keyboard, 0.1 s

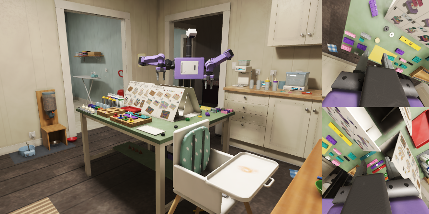R 0 193 2102, 0 100 0, -96 0 -30, 55. L 460 264 1970, 1 100 1, -89 0 46, 40. Base. Camera 504, 0 22 97, 100 0 0

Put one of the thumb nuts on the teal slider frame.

L> a13 f23 s6 e3
